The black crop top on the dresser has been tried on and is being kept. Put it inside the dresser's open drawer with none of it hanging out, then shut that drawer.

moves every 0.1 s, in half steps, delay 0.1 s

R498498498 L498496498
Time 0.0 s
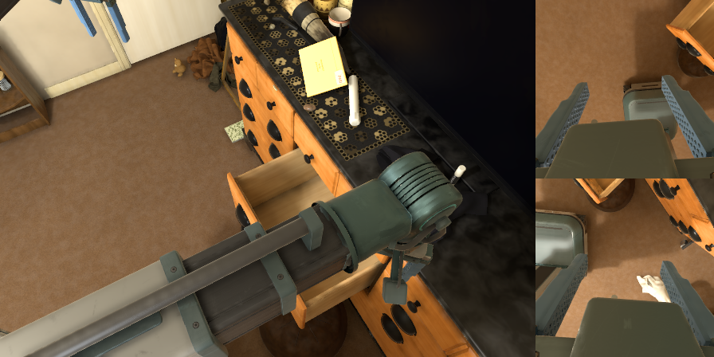C559 R528654298500600500595500470080e506591285 L393654443500600500595500470080e385591418

R507498510500496500500
R520498529500492500500
R536498552500484500500
R549498567500478500500
R558498576500476500500
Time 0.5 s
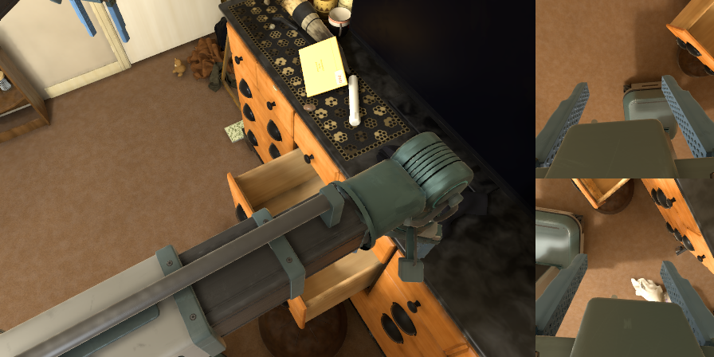C559 R534654306500600500598500478080e511591291 L393654444500600500595500470080e385591418

R558496578502476500500
R558496578502476500500
R558496580500476498500
R558496580500476498500
R556496580500476500500
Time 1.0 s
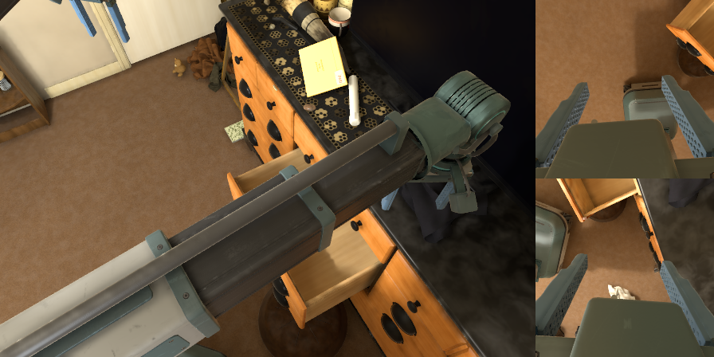C559 R550654327500600500600500501080e528591311 L393654443500600500595500470080e385591418

R558496578502476500500
R558496578502476500500
R556496578500476500500
R558496578500476500500
R558496578502474498500
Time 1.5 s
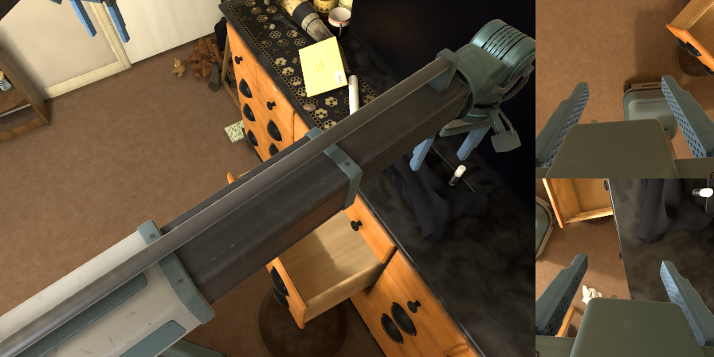C559 R565654349499600500597501523080e544591332 L393654443500600500595500470080e385591418

R556496578502474498500
R551496573500478500500 L498496498
R547496563500482500500
R536496550500486498500
R525494536502488498500
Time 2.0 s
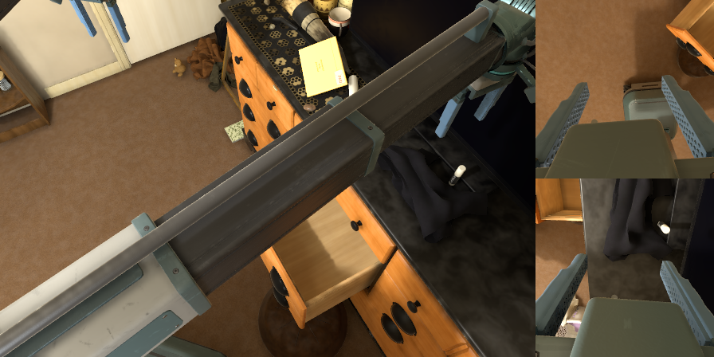C559 R580654370500600500590500544080e561591354 L393654444500600500595500470080e385591418

R514494521502492500500
hold
hold
hold
hold
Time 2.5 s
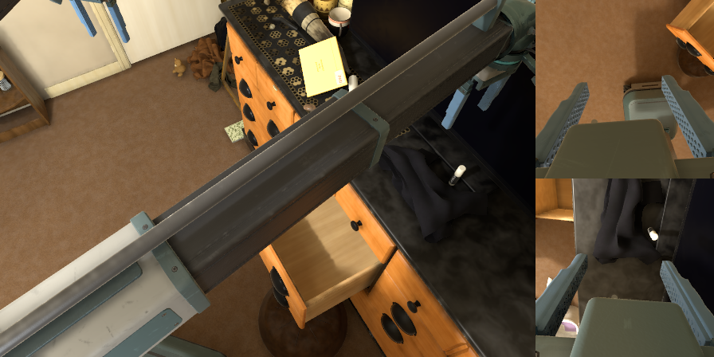C559 R582654373500600500588500547080e563591356 L393654443500600500595500470080e385591418

R498496498
R498502498e500506502 L498502498e500506502
R498512498e500518502 L498514498e500518502
R498524498e500530502 L498526498e500530502
R498534498e500538502 L498536498e500538502
R498544498e500544502 L498546498e500544502
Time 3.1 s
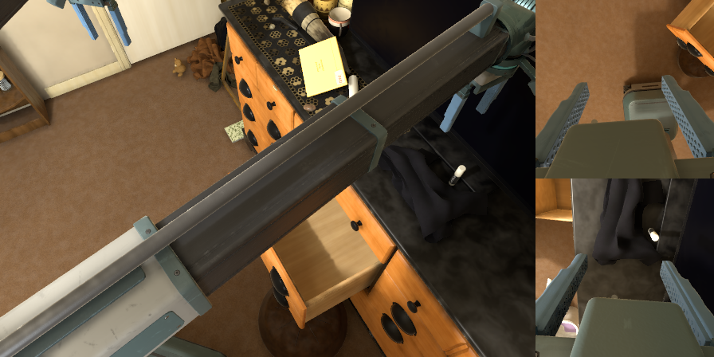C559 R582657373500600500588500547080e563594356 L393657443500600500595500470080e385594418

R498552498e500546502 L498554498e500546502
R498552498e500544504 L498554498e500544502
R498552498e500544504 L498554498e500544502
R498552498e500544504 L498552500e500544502
R498554498e500544504 L498554500e500544502
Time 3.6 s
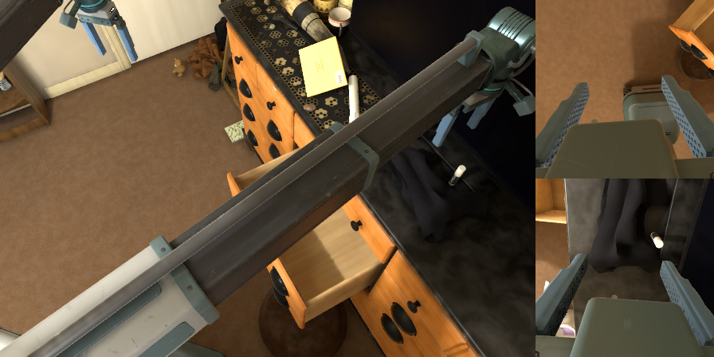C559 R582671373500600500588500547080e563609356 L393671443500600500595500470080e385609418

R498552500e500544504 L498554498e500544502
R498552500e500544504 L498552498e500544500
R498554498e500544502 L498554498e500544502
R498552498e500544502 L498552498e500544502
R498552498e500544502 L498554498e500544502
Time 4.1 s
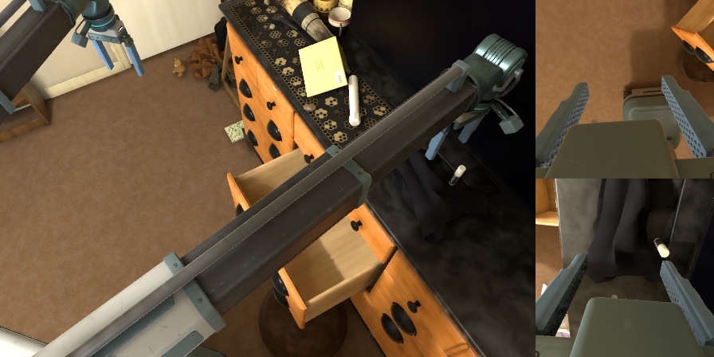C559 R582682373500600500588500547080e563619356 L393682444500600500595500470080e385619418

R498552498e500544502 L498552498e500544502
R498552498e500544502 L498554498e500544502
R498552498e500544502 L498554498e500544502
R498552498e500544502 L498554500e500544502
R498546498e500544502 L498548500e500544502
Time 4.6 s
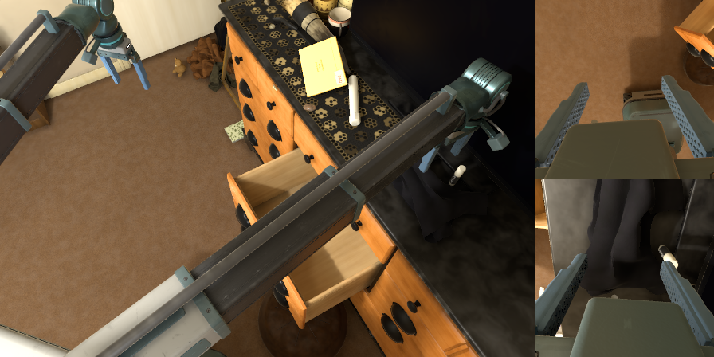C559 R582695373500600500588500547080e563631356 L393694443500600500595500470080e385631418

R500538498e500542504 L498538498e500542502
R500522498e500528504 L498524498e500528500
R498504498
hold
hold
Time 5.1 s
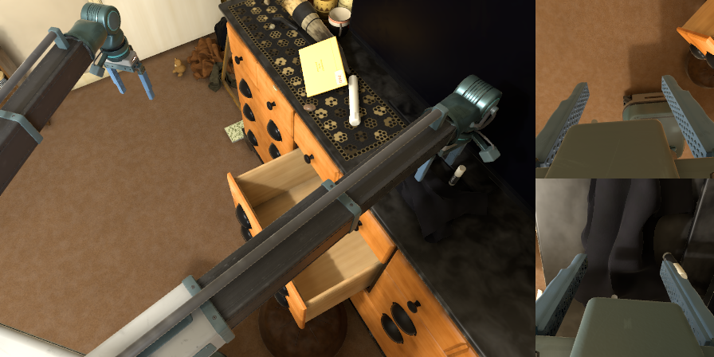C559 R582703373500600500588500547080e563640356 L393703444500600500595500470080e385640418

hold
hold
R494496498
R488496497
R484496495
R482496495
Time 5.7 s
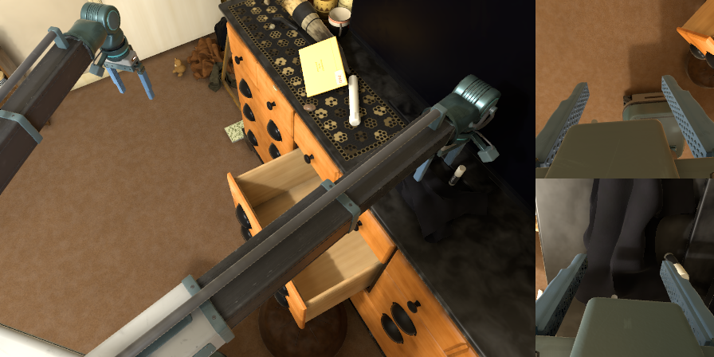C559 R581703372500600500588500547080e562640356 L393703443500600500595500470080e385640418

R486496497
R490494497
R494494496
hold
hold
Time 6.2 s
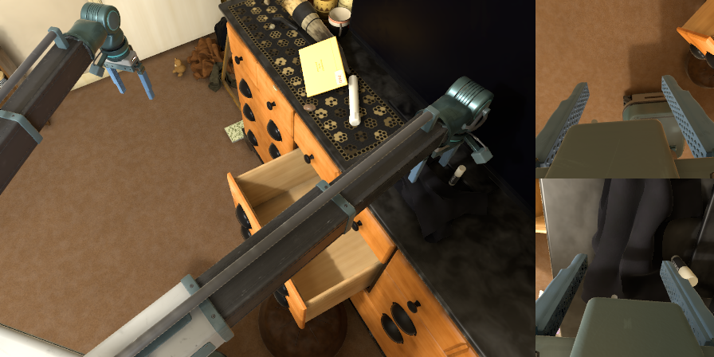C559 R578703372500600500588500547080e560640355 L393703444500600500595500470080e385640418

hold
R498498500498500498500 L498500498
R498510498e498516504 L498512498e500516500
R498528498500500500500e500532502 L498528498e500532502
R500542498e502542500 L500544498e500542502
R500552500e502546502 L500554500e500546502
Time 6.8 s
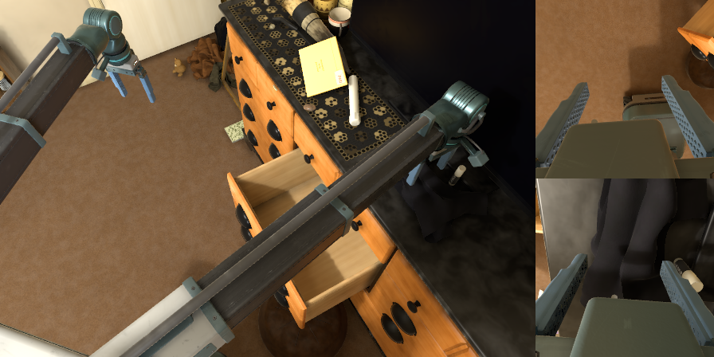C559 R578708372500600500588500547080e559643355 L392708443500600500595500470080e385643418

R498554498e500546502 L498554500e500546502
R498552498e500544500 L498554498e500544502
R498552498e500544502 L498554498e500544500
R498550498e500544502 L498550498e500544500
R498540498e500544502 L498542498e500544502
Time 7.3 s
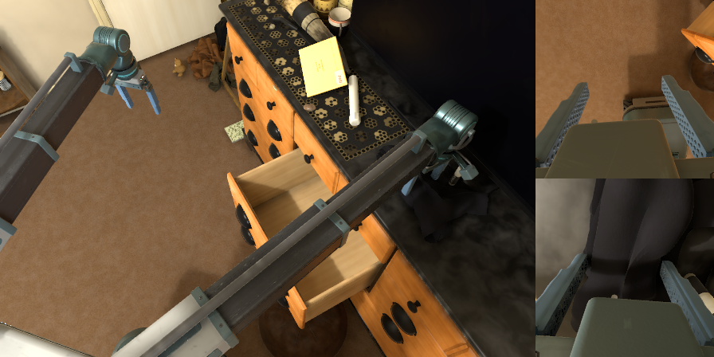C559 R578722372500600500588500547080e559658355 L393721443500600500595500470080e385658418

R498522500e500528502 L498524498e500528502
hold
hold
hold
hold
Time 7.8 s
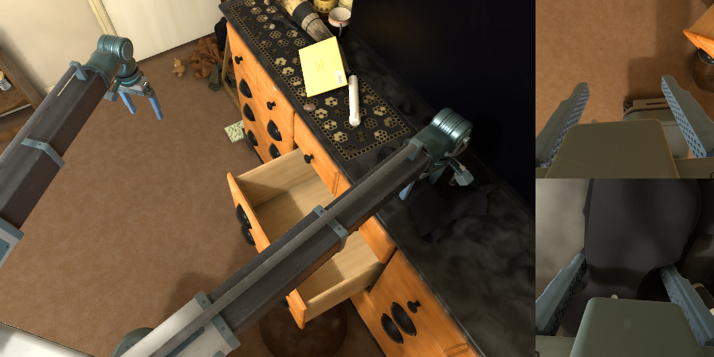C559 R578725372500600500588500547080e559662355 L392725443500600500595500470080e385662418

hold
R498496498500500500490
R498496498500500500490
R500496498500500500490
hold
R498496498500500500490
R498496498500500500490
R498496498500500500490
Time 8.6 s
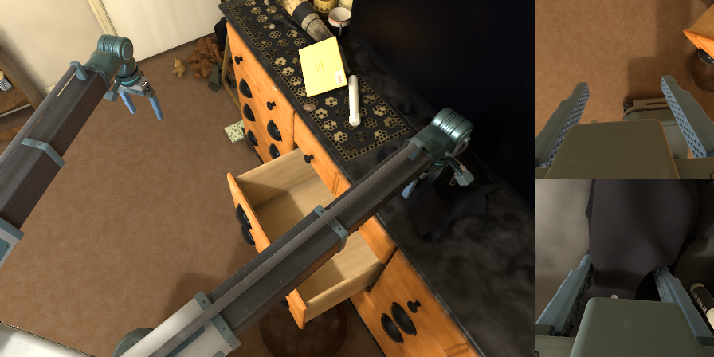C559 R578725372500600500588500547060e560662355 L392725443500600500595500470080e385662418

R498496500500500500490
R498496500500500498490
R500496498500500498490
R500496498500500500490
R500496498500500500490
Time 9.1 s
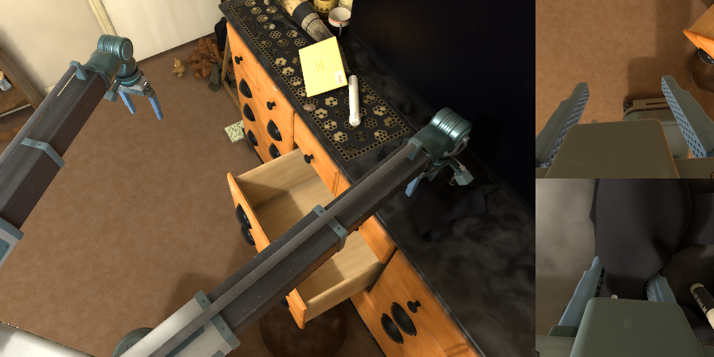C559 R578725372501600499588500547034e559662355 L392725443500600500595500470080e385662418

R498496500502500500490
R498496500502500500490
R498496498500500500490
R498496498500500500490
R498496498500500500493
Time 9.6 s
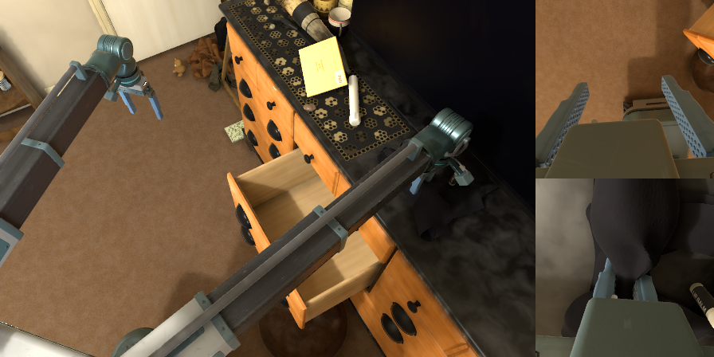C559 R578725372500600500588500547013e559662355 L392725443500600500595500470080e385662418

R498496498500500500493
R498496498500500500495
R498496500500500500495
R500496500500500498500
R500496500503500492500
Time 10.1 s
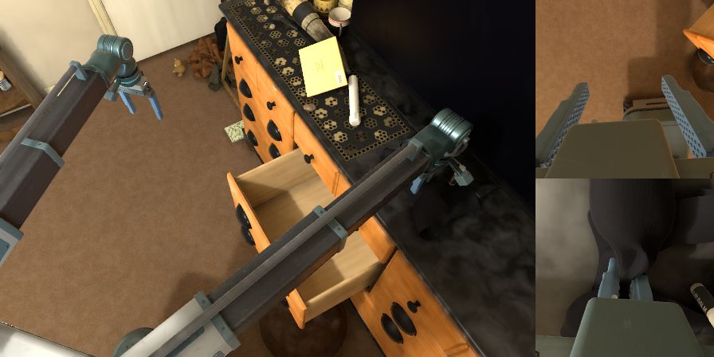C559 R578725372500600500588500547009e559662355 L392725443500600500595500470080e385662418

R500494500509500481500
R500490500514500473500
R502484500518500467500
R502478500518500465500
R500472500518498465500
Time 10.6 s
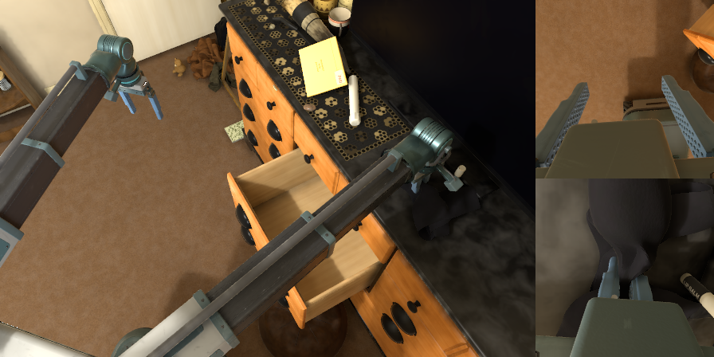C559 R579723372521597511586477545008e549662349 L392725443500600500595500470080e385662418

R500466502518498465500
R500460500520500465500
R500454500520500465500
R498450500518500465500
R492444501518500465500
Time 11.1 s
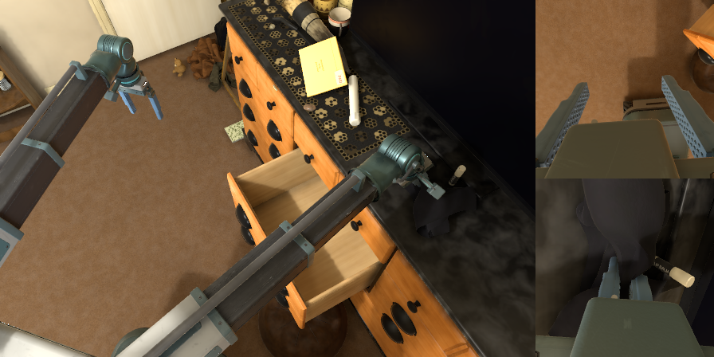C559 R579714372549583526573444539008e532662340 L392725443500600500595500470080e385662418

R482440503520500465500
R468434504520500465500
R454432507518500465500
R438428508518500465500
R427430511516500469500
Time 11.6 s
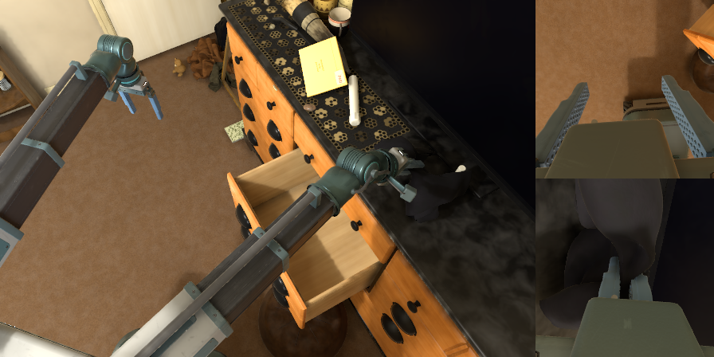C559 R570697374573556538550417526008e507662332 L392725443500600500595500470080e385662418

R413448514512498477500
R401472519
R395500520500500502500
R395518520495502510500
R395528522493500515500
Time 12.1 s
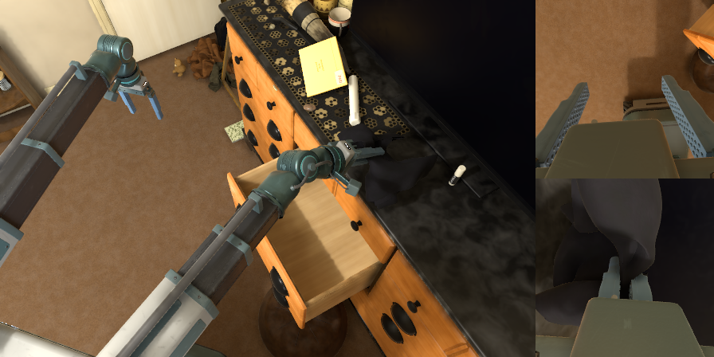C559 R546693378577549541543413522008e486662331 L392725443500600500595500470080e385662418

R397534521491500517500
R403542517488500523500
R417550514486500527500
R442556508484500531500
R464556505482500535500
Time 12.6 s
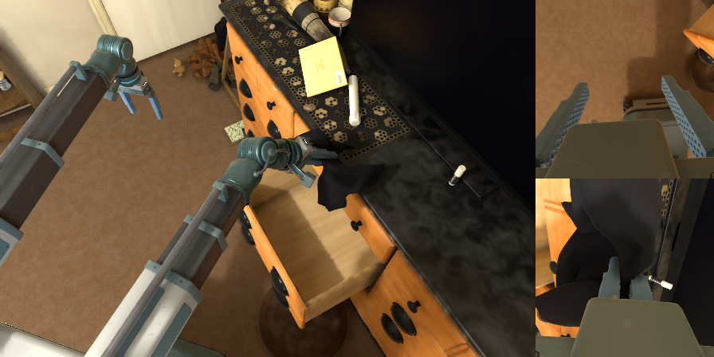C559 R521705383564569533561428532008e470662340 L392725443500600500595500470080e385662418

R476554500482500535500
R480550497482500535500
R480544497482500535500
R480538499482500535500
R478532500482500535500
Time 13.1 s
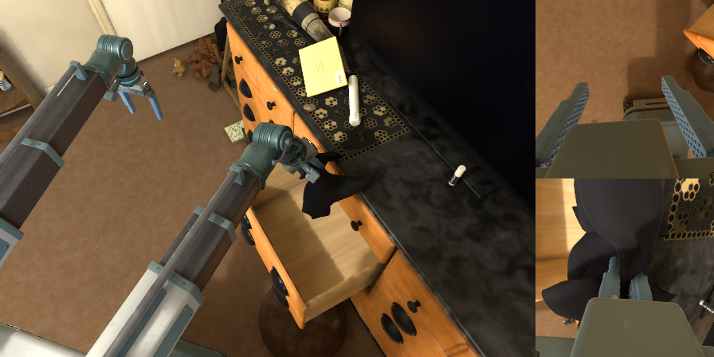C559 R516717383542588522578453541008e477662347 L392725443500600500595500470080e385662418

R478528498482500535500
R480522497482500535500
R480516497482500533500
R482508497484500529500
R484502497488500525500
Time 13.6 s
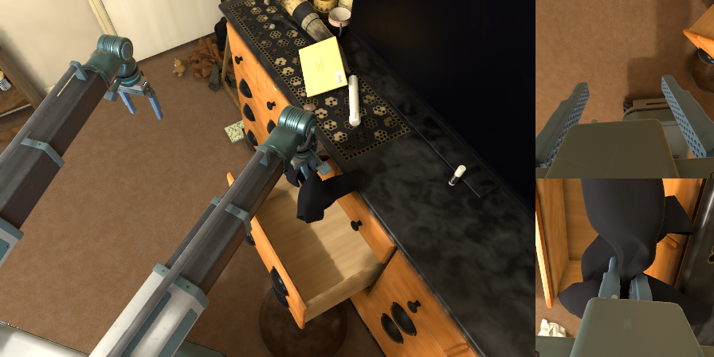C559 R510724383510599505588488546008e491662358 L392725443500600500595500470080e385662418

R488500499491500519500
R492498499493500513500
R496496498497500508500
hold
hold
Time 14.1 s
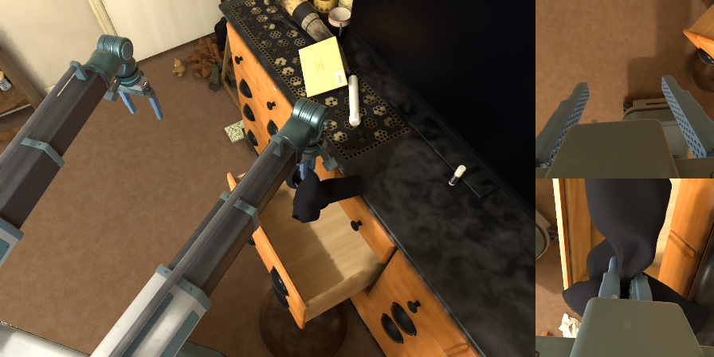C559 R508725383500600500588500547008e496662361 L392725443500600500595500470080e385662418

hold
hold
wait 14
R498498498
R498502498e500506502 L500502500e500506502
R498510498e500514502 L500510500e500514502
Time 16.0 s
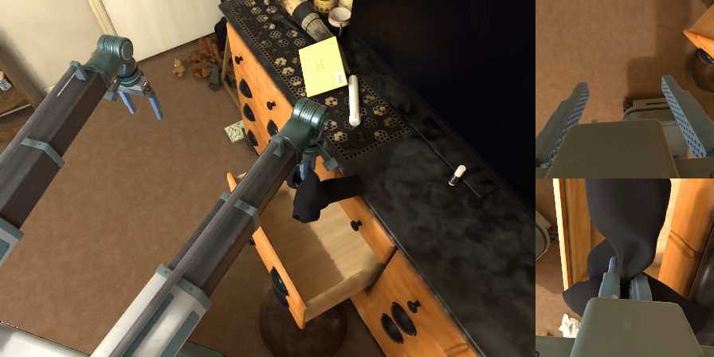C559 R508725383500600500588500547008e495662361 L392725443500600500595500470080e385662418

R500516498e500520502 L500518498e500520500
R500522498e500526502 L498522498e500526500
R500528498e500532502 L498528498e500532500
R498536500e500538502 L498536498e500538502
R498542500e500542502 L500542498e500542500
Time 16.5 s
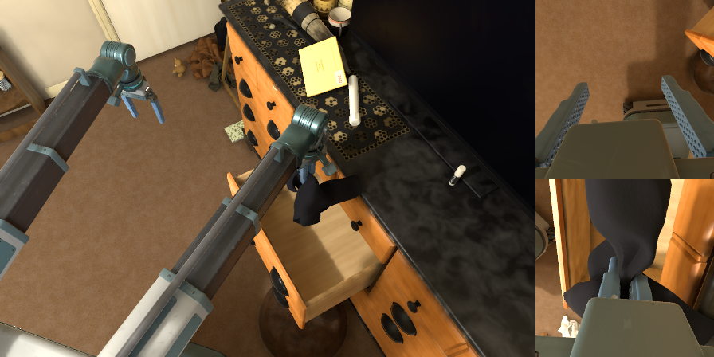C559 R508731383500600500588500547008e496668361 L392731443500600500595500470080e385668418

R498548498e500546502 L500548500e500546502
R500552498e500544500 L500552500e500544502
R500554498e500544502 L500554498e500544500
R500554498e500544502 L500554498e500544500
R498554498e500544502 L498554498e500544500
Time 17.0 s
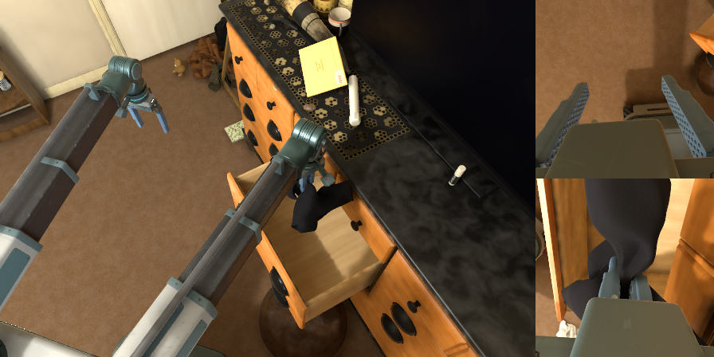C559 R508744383500600500588500547008e496683361 L393744443500600500595500470080e385683418

R498552498e500544502 L498552498e500544500
R500554498e500544502 L498554498e500544500
R500554498e500544502 L500554500e500544502
R500554500e500544502 L500554500e500544502
R498554500e500544502 L500554498e500544500
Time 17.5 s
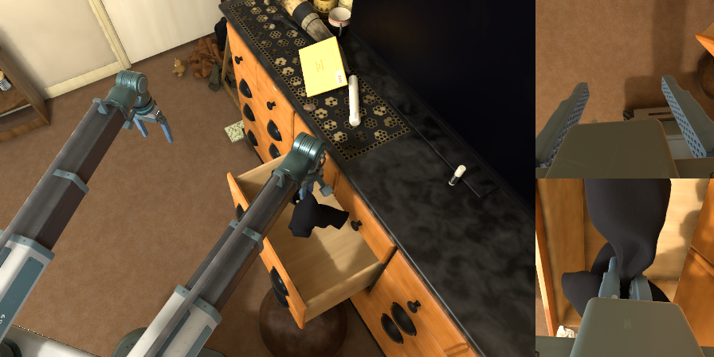C559 R508757383500600500588500547008e496695361 L392757444500600500595500470080e385695418

R498554498e500544502 L500554498e500544500
R498554498e500544500 L500554498e500544500
R500554498e500544502 L498556498e500544500
R500556500e500544502 L498556498e500544500
R500552498e500544502 L498554500e500544502
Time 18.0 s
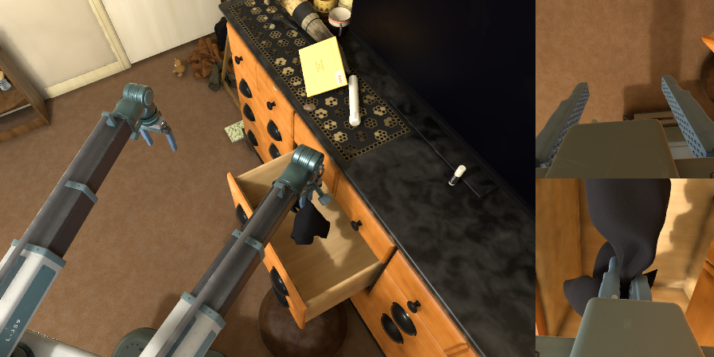C559 R508769383500600500588500547008e496707361 L392769443500600500595500470080e385707418

R500554498e500544502 L500554500e500544502
R500554498e500544502 L500554500e500544502
R498554500e500544502 L500554498e500544500
R498554500e500544502 L500556498e500544500
R500554498e500544502 L500556498e500544500
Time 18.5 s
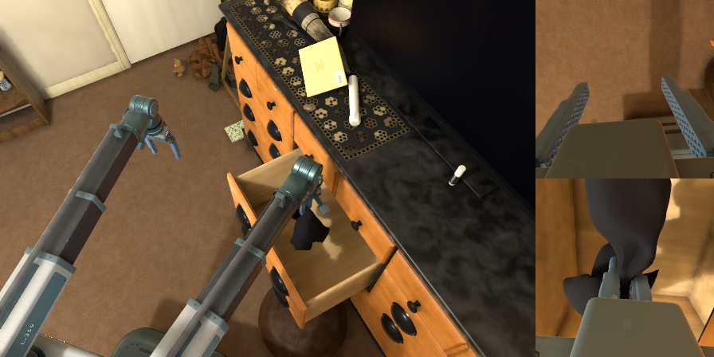C559 R508781383500600500588500547008e496718361 L392781443500600500595500470080e385717418

R500554498e500544500 L500556500e500544502
R500554498e500544502 L500554500e500544502
R498554500e500544502 L498554498e500544500
R498554500e500544502 L498556498e500544500
R500552498e500544502 L498554500e500544500
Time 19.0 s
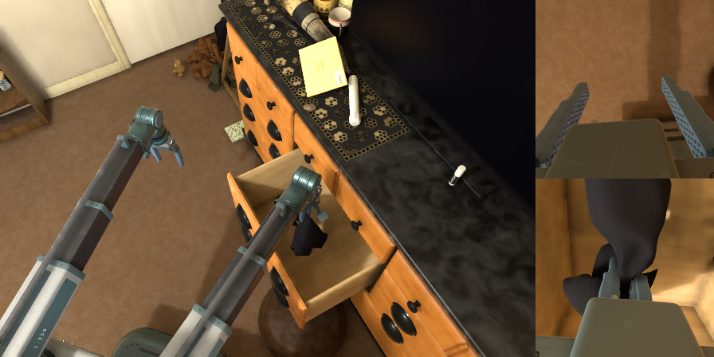C559 R508793383500600500588500547008e496730361 L392793443500600500595500470080e385730418

R500554498e500544500 L500554500e500544502
R500552498e500544502 L500552498e500544500
R498554500e500544502 L500554498e500544500
R500554500e500544502 L500554500e500544500
R500554498e500544502 L500554500e500544502
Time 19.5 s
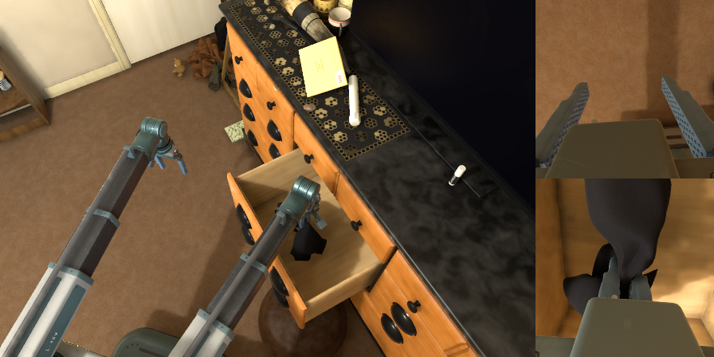C559 R508805383500600500588500547008e496742361 L392805443500600500595500470080e385742418

R500552498e500544500 L500554498e500544500
R498552498e500544500 L500552498e500544500
R500548500e500544502 L500548500e500544500
R500540500e500544502 L498540500e500544502
R500530500e500536502 L498532498e500536500
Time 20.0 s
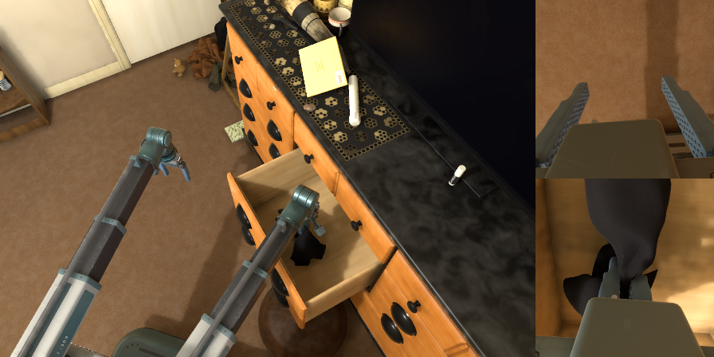C559 R508818383500600500588500547008e496755361 L393818443500600500595500470080e385755418

R498520498e500524500 L500520498e500524500
R498510498e500514500 L500510500e500514500
Re500508502 L500504500e500508502
R500498500 Le500502500
hold
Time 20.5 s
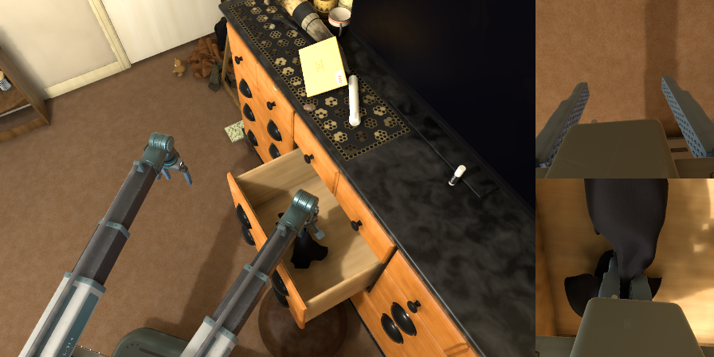C559 R508824383500600500588500547008e495761361 L392824443500600500595500470080e385761418

hold
hold
hold
hold
hold
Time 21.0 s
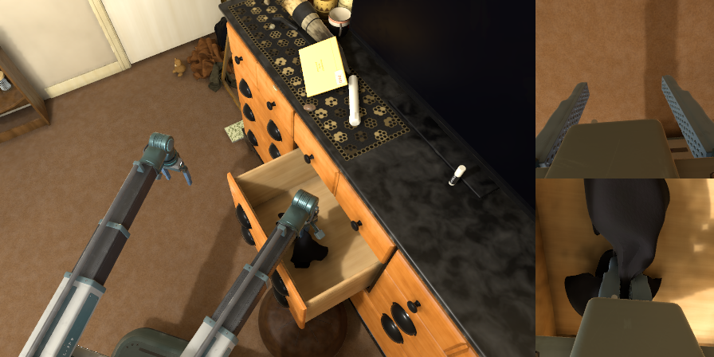C559 R508824383500600500588500547008e496761361 L392824443500600500595500470080e385761418

hold
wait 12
R500496498500500500540
R500496498500500500540
R500496498500500500540
R498496500500500500540
